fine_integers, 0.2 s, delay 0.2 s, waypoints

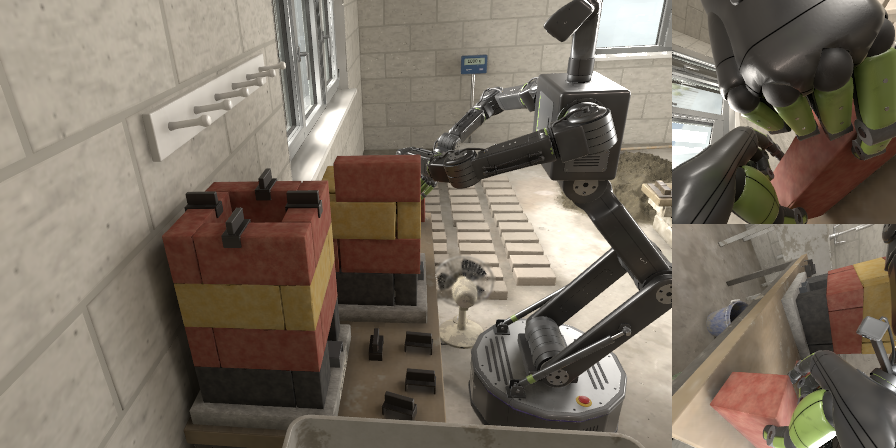R 457 -186 92, 60 -2 -80, 5 100 1, 32, tips 16 15 125, 15 79 125, 6 45 63, -10 43 56, -22 42 51. L 561 -192 95, 46 -2 -89, 4 100 0, 42, tips 15 -8 125, 15 -86 126, 6 -43 75, -10 -40 66, -21 -39 60. Base. Camera 458 1477 813, 16 -88 -44, -99 -14 -7
45678,-18620,9248,738,24965,-48,3156,1574,1518,12454,1525,7866,12548,622,4482,6273,-1004,4304,5583,-2208,4232,5083,56060,-19214,9518,582,26610,-185,4188,1503,-776,12473,1538,-8594,12577,644,-4335,7462,-960,-4023,6557,-2147,-3928,5999,0,0,0

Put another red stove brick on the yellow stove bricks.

45914,-18724,9444,764,24930,-87,1611,1457,4614,11657,1833,4733,11732,622,4484,6264,-1015,4328,5572,-2173,4232,5073,56060,-19214,8718,586,26603,-195,3881,1503,-1176,12473,1538,-8294,12577,645,-4338,7488,-962,-4023,6559,-2104,-3916,5912,20,5,2
